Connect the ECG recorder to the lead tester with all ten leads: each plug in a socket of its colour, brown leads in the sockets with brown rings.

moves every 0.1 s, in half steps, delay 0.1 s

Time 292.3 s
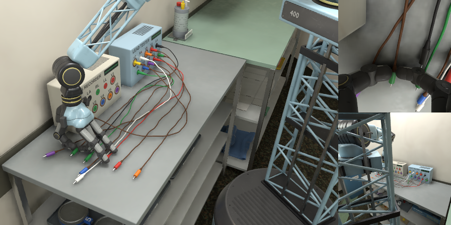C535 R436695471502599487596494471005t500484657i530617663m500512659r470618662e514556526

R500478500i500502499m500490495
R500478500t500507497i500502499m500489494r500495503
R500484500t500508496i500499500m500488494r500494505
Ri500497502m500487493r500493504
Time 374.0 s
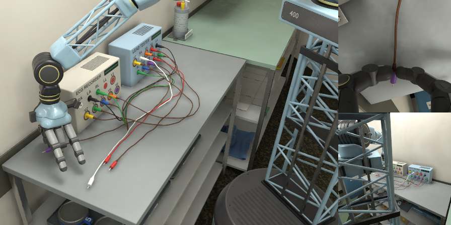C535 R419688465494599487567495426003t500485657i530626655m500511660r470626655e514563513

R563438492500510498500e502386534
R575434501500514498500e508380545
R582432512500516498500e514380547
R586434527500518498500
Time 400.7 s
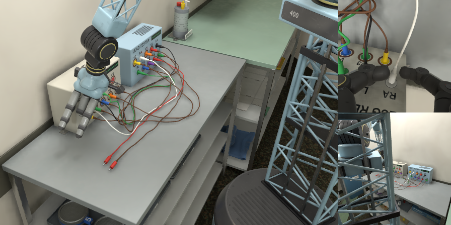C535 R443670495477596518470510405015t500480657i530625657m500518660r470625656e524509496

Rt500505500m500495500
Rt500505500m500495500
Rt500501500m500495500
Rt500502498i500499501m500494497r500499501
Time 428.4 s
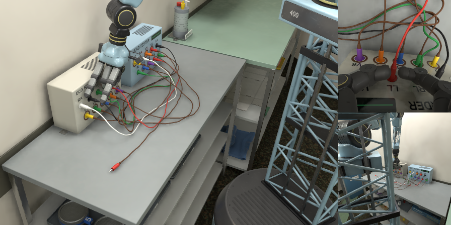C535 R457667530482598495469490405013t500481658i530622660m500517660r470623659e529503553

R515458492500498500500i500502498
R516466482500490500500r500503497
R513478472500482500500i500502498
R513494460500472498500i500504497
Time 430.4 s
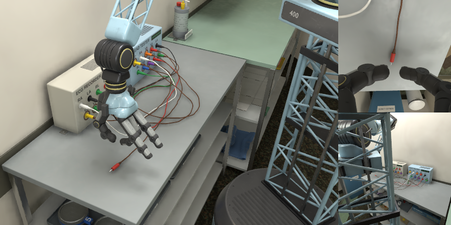C535 R472675457500599487592495460016t500479658i530625657m500518660r470622659e518523533

R488532500500486500500
R492516501
R498506500
hold
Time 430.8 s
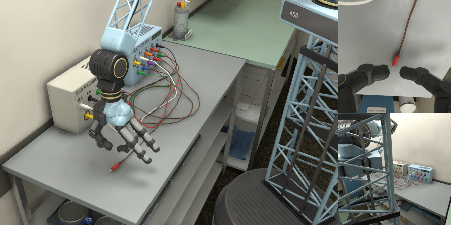C535 R470680456502599487595494469016t500479658i530625657m500518660r470622659e516532533

hold
hold
hold
R504516498500508502500
R507536495500516502500
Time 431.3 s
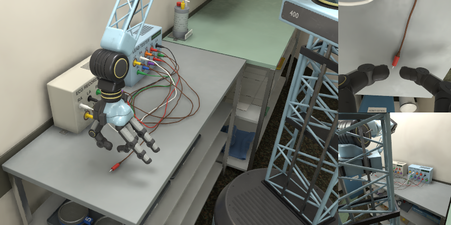C535 R470681456501599487595495468016t500479658i530625657m500518660r470622659e516532532

R511550489500520500500
R511552491500520500500
R507548493498516500500
R505542495498510500500
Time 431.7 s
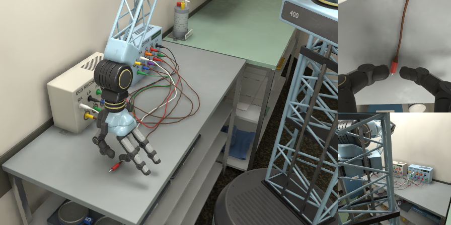C535 R472691455499599487589495455016t500479658i530625657m500518660r470622659e515537527

R504530498500506500500
R502520500e498518496
Re498512500
R502508500
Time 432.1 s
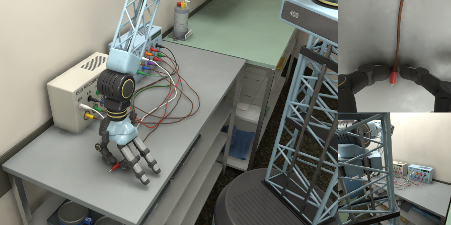C535 R472695454498599487588495452015t500480657i530625657m500518660r470622659e514540525

hold
hold
Rt500500502m500499500r500503497
Rt500503502m500496501
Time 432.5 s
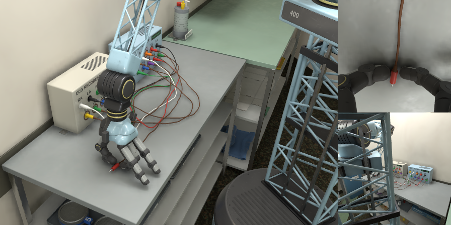C535 R472696454498599487588495452015t500480656i530625657m500518660r470622659e514539525

hold
Rt500503501m500495500r500503497
Rt500503501m500495500
Rt500498501m500500501
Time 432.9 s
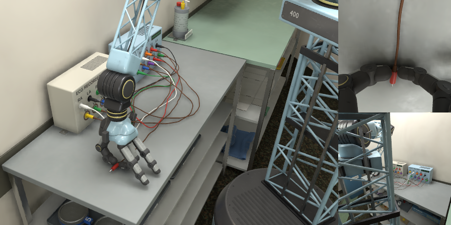C535 R472695454498599487588495452007t500483657i530625657m500514660r470621661e514539525

Rt500506497i500497503m500488493r500502498
Rt500514491i500493506m500475483r500499501
Rt500520487i500493506m500468474r500495504
Ri500492506m500469477r500493505
Rt500521488i500492506m500469477r500492506
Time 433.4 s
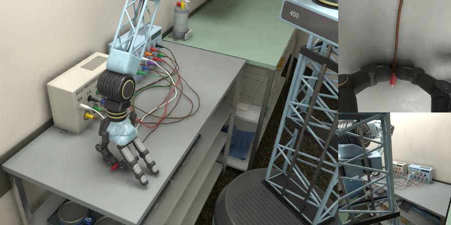C535 R472696454498599487588495452004t500484655i530619662m500511658r470618663e514540525

Ri500492506r500492505
Rt500521487i500492506m500468476r500492505
Ri500492506r500493504
Rr500493504
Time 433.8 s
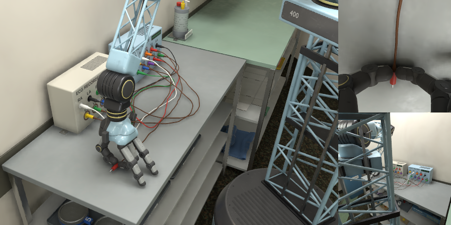C535 R472696454499599487588494452003t500485656i530616665m500511659r470607670e514540526

R500502500i500492505r500493504
R500498500
R498490500i500492505r500494503
R498482502i500492505
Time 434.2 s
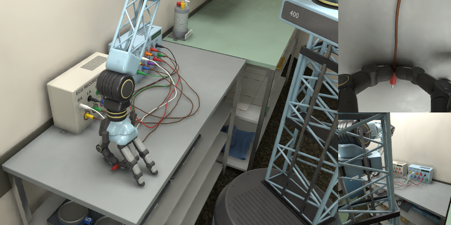C535 R472695454500599486588494452003t500485656i530612667m500511659r470603673e514540527

R498478502i500492505r500496502
R500478502t500518488i500492505m500471479r500495502
R500486500t500515491i500492505m500475484r500492503
Rt500512493i500491504m500480488r500492503
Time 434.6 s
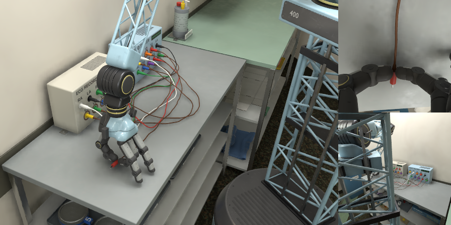C535 R472691454499599487588495452003t500485656i530602673m500511659r470596676e515536527

R500500498t500509495i500494503m500485491r500493503
Ri500498501r500498501
Ri500498501r500502499
Ri500499500r500504498
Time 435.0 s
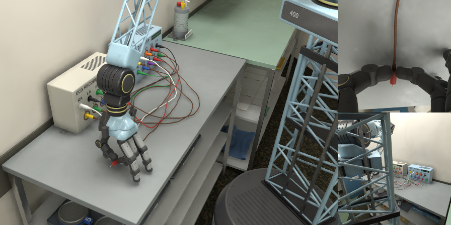C535 R472691454499599487588495452003t500485657i530596676m500511660r470589679e515536526

Ri500500499
Ri500508496r500507497
Ri500522487r500518490
Ri500522487r500522487
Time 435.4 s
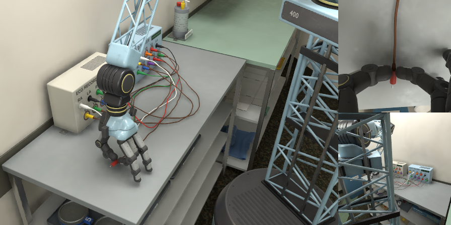C535 R472691454499599487588495452004t500484657i530596676m500511660r470594676e515536526

Ri500521485r500521486
Ri500514489r500515489
Rr500510492
Rr500507495
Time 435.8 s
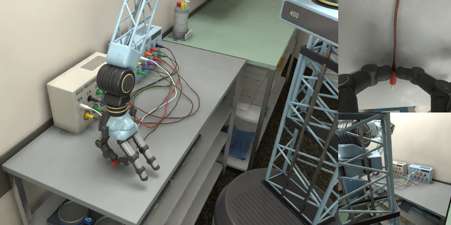C535 R472691454499599487588495452004t500484657i530622659m500511660r470618662e515536526

Rr500505497
Rr500503498
hold
hold
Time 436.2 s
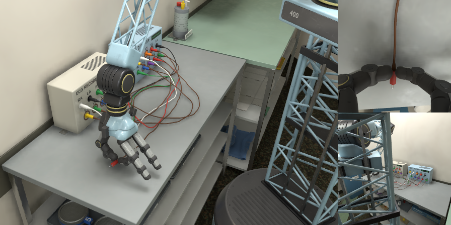C535 R472691454499599487588495452004t500484657i530626656m500511660r470626656e515536526

R500508500
R500518500
R502524500
R502520500
R500510500
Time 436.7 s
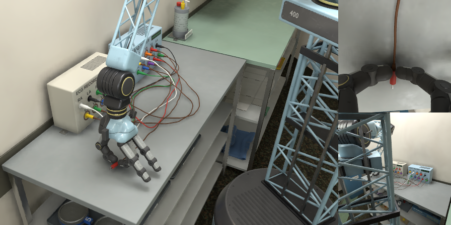C535 R472694454499599487588495452004t500484657i530626656m500511660r470626656e514538526

hold
hold
Rt500507496m500488493
Rt500503499m500496498
Rt500499500m500500501
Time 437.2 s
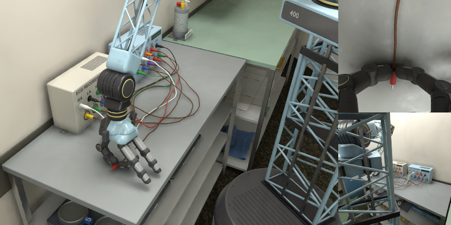C535 R472695454499599487588495452004t500484657i530626656m500511660r470626656e514539525

Rm500501500
Rt500498500
Rm500502500
Rt500496500m500503500
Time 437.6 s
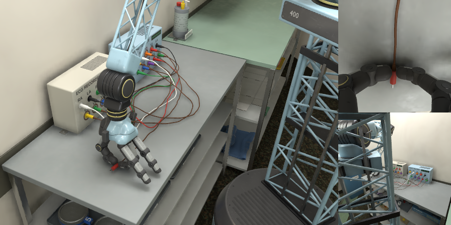C535 R472695454499599487588495452006t500483657i530626656m500512659r470626656e514539525

Rt500494500m500507500
Rt500496500i500499501r500499501
Rt500497501m500503501
hold
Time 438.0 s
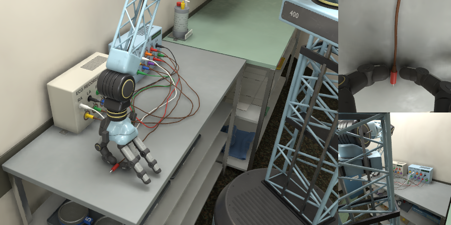C535 R472695454499599487588495452017t500478657i530626656m500519660r470626656e514539525

hold
Rt500500501
hold
hold
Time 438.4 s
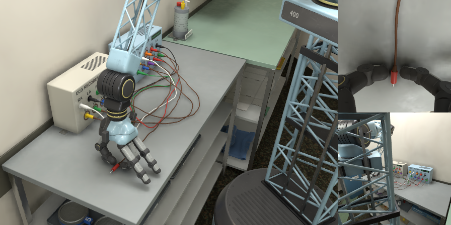C535 R472695454499599487588495452017t500478658i530625656m500519660r470625656e514539525

hold
R502500500500490500500
R502500500500482500500
R500504500500486500500
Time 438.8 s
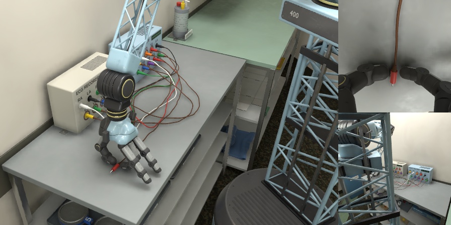C535 R472695454499599487590495456017t500478658i530625656m500518660r470625656e514539526

R500510502500494500500
R500510500
hold
Rt500499502
hold
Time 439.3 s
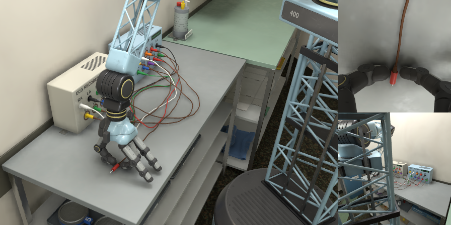C535 R472695454499599487592495460016t500479657i530625656m500518660r470625656e514540526

Rt500500502m500498500
Rt500504501m500495500
hold
Rm500495500
Rt500503501m500495500
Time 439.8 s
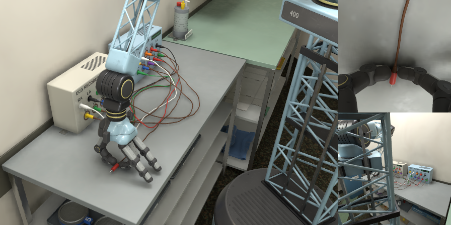C535 R472696454499599487592496460008t500483657i530625656m500514660r470625656e514540526

Rt500498501m500499500
Rt500500499i500498502m500496498r500498502
Rt500502499i500497503m500495497r500497503
Rt500502500m500496498r500497503
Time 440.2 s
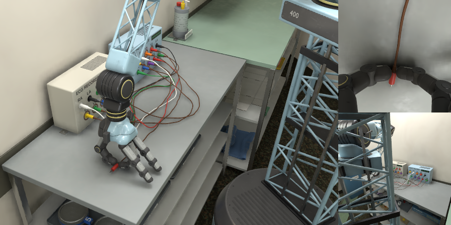C535 R472696454499599487592495460006t500483656i530624658m500512659r470624658e514541526

Ri500497502r500497502
hold
hold
R502504500i500498502
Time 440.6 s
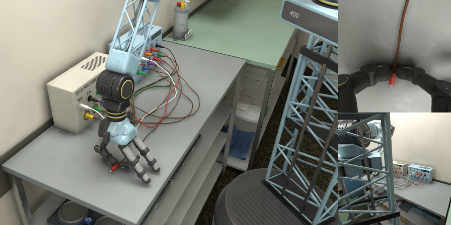C535 R472696454499599487592495460005t500483656i530620660m500512659r470617663e514541526

R502502500
R502496500
R502490500
R500482500t500503500m500496499r500505496
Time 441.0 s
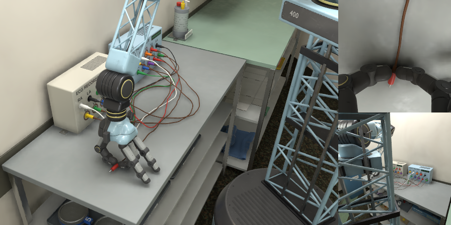C535 R472695454500599487592495460005t500483657i530619662m500511659r470616665e514540527

R500478500t500503499r500504496
R500478500t500504498i500499501m500495498r500503498
R500486500t500505498i500498502m500494497r500501499
Rm500493497r500501499
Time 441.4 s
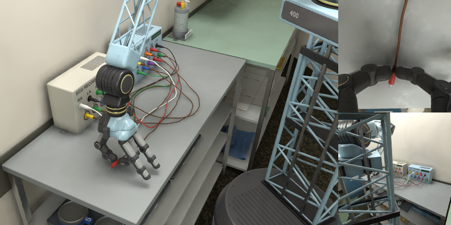C535 R472691454500599487592495460004t500484657i530619662m500511659r470617664e515537527

Rt500505497m500492496r500499501
Rt500506497i500498501m500491496r500496503
Ri500498501m500490495
Rt500507497i500497502m500490495r500498502
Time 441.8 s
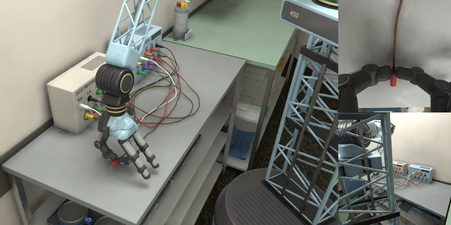C535 R472691454500599487592495460002t500485657i530615665m500510660r470615665e515537527

Rt500507496i500494504m500489494r500497502
Rt500507497i500493505m500490495
Rt500508496i500493504m500489494r500499501
Ri500494503m500488494
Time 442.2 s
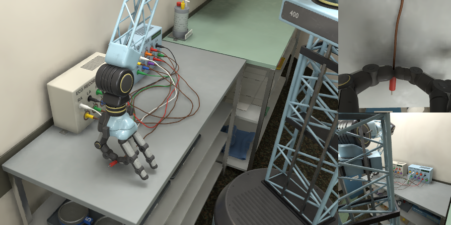C535 R472691454500599487592495460000t500487657i530609669m500508659r470608670e515537527

Rt500509495i500495503m500487493r500503498
Ri500494503m500486492
Rt500510494i500494503r500499500
Ri500494503m500485491
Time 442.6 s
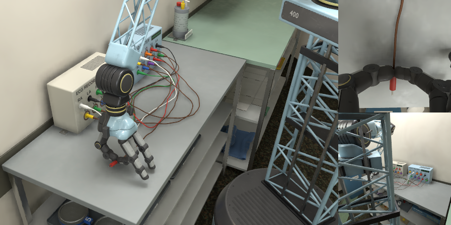C535 R472691454500599487592495460000t500487657i530601673m500508660r470610669e515537527

hold
Ri500496502m500484490r500502499
hold
hold
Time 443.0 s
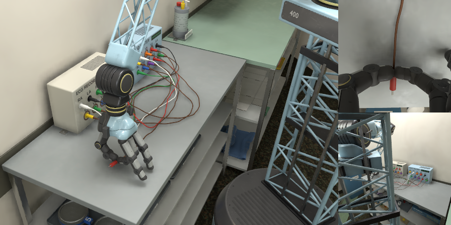C535 R472691454500599487592495460000t500487657i530597675m500508660r470606672e515537527

R502508500
R502518500
R500522500
R500518500t500512493i500498501m500482489
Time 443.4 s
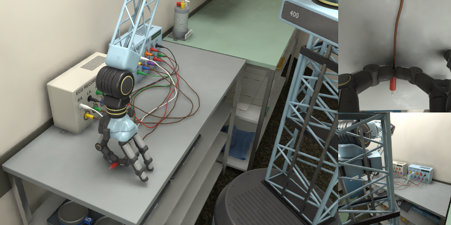C535 R472693454501599487592494460000t500487657i530597675m500508660r470608671e514539527

R500518500t500514491m500479486
R502514500i500497501m500478485
Rt500515491i500499501m500476483
Ri500500501m500475483r500502498
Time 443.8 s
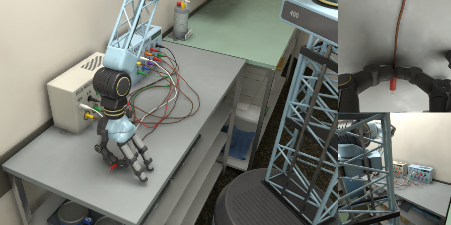C535 R472694454503599486591492460000t500488657i530598674m500508660r470608671e514541529

Ri500501500r500503498
Rt500510493i500506497m500483488r500505496
Rt500500498i500512493m500498496r500509494
Rt500493500i500522485m500509499r500515488
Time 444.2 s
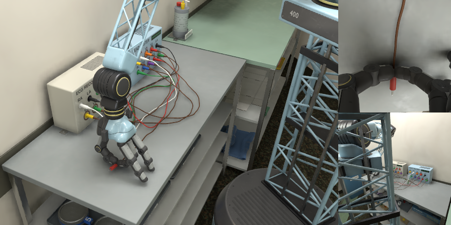C535 R472695454503599486591492460000t500487658i530606671m500508660r470609670e514542528

Rt500491501i500518487m500511500r500515488
Rt500491501i500514488m500512501r500511491
R498500502t500495501i500506495m500506501r500509492
Rt500497500i500502498m500501500r500505496
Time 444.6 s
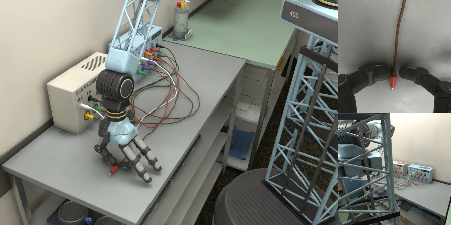C535 R472695454500599487592495460017t500479657i530625656m500520660r470621660e514540527

Rt500498501m500499500r500504496
Rr500502498
hold
hold
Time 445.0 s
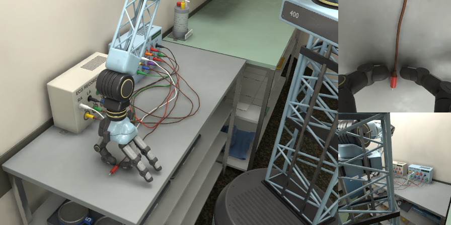C535 R472695454500599487592495460017t500478658i530624657m500519660r470624657e514540526

R497498494500494500500e499512510
R497496490500488500500e499514510
R494498487500490500500t500501500e498514498
R496502484e499508490
R498506486e498508488
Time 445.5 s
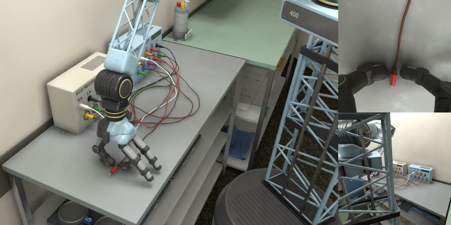C535 R471695452501599487594495466017t500478658i530625657m500519660r470625657e514542527

R499510496
R500508500
Rt500500501
hold
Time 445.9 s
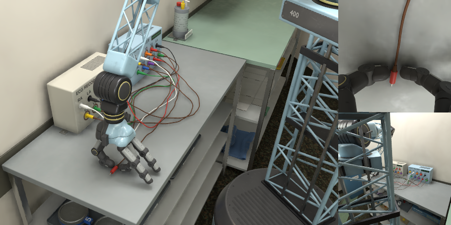C535 R471695451500599487594495466016t500480656i530625657m500519660r470625657e514543526

Rt500499502
Rt500500502m500499501
R502508500t500503501m500495500
hold
Rt500503501m500495500
Rt500503501m500496500
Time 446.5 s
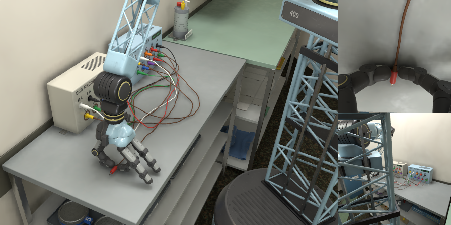C535 R471696451500599487594496466009t500482656i530625657m500515660r470625657e514543526

Rt500499502m500500501
Rt500500499i500498502m500496498r500498502
Rt500501500i500496503m500495498r500496503
Ri500496504r500496504
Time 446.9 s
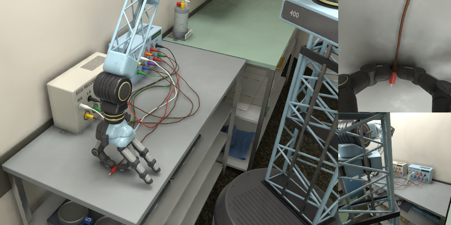C535 R471696451500599487594496466007t500483656i530624657m500513659r470624658e514543526

Ri500496504r500497503
Ri500497503r500497502
Ri500498502r500499500
R500506502i500501499r500501499
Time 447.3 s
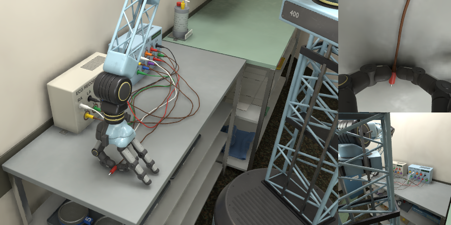C535 R471696451500599487594496466006t500483656i530619662m500512659r470616664e514543526

R502502502
R502498502
R500490502
R500482502
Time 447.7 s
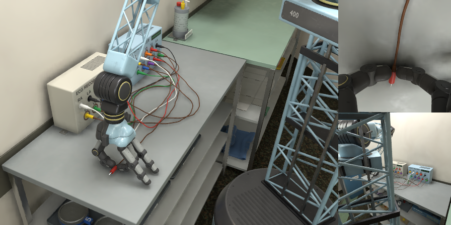C535 R471695451500599487594495466006t500483657i530618663m500512659r470618663e514542526

R498476502t500503499m500496499
R500478500i500502498r500502498
R500488500
R502496498t500504498i500501499m500495498r500501499
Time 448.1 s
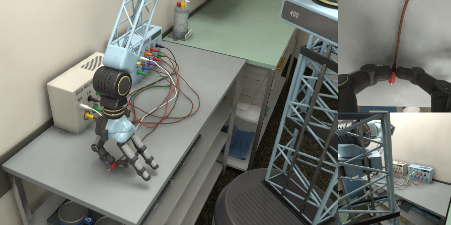C535 R471691451500599487594495466005t500483657i530617663m500511660r470617663e514539527

Rt500505498
Ri500502499m500494497r500502499
Rt500505498i500501499m500493497r500501499
Rt500506497m500492495
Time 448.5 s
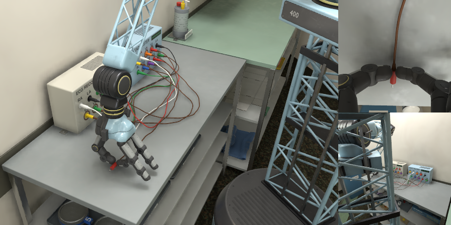C535 R471691451500599487594495466004t500484657i530616664m500511660r470616664e514539527

Ri500498501m500491495r500499501
Rt500507497i500496503m500490495r500496503
Rt500507496i500494504m500489494
Ri500494504m500488493r500498501
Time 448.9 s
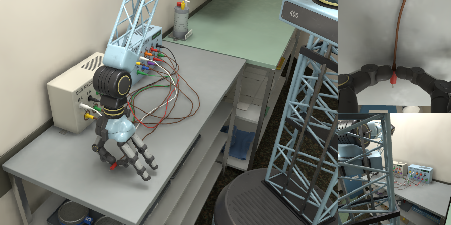C535 R471691451500599487594495466004t500484658i530613666m500511660r470613666e514539527

Rt500508496i500495503m500487493r500497502
Rt500508495i500495503r500496502
Ri500494503m500486492r500494504
Rt500509495i500494503m500485491r500494503
Ri500494503r500494504
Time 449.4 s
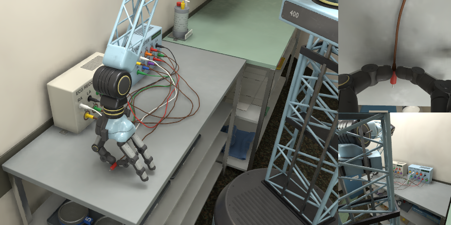C535 R471691451500599487594495466004t500484658i530605671m500511660r470608670e514539527

Rt500510494i500495503m500484490r500494503
Ri500496502m500483490r500494503
Rt500511493i500496502m500482489
Ri500496502r500495502
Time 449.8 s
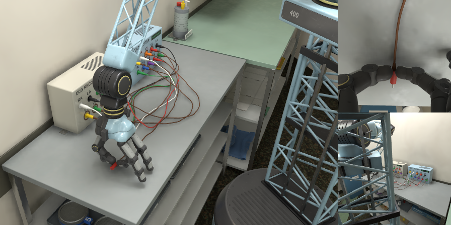C535 R471691451500599487594495466004t500485658i530599674m500511661r470600674e514539527

hold
Ri500497501r500496502
hold
Ri500507496r500507497
Ri500519489r500520489
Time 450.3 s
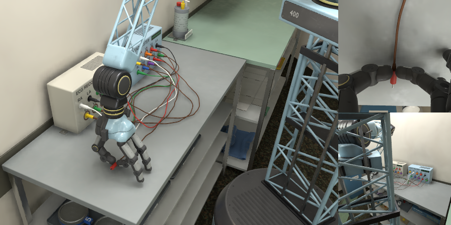C535 R471691451500599487594495466004t500485658i530595676m500511661r470596676e514539527

Ri500522487r500521487
Ri500519487r500520485
Ri500513490r500514488
Ri500510492
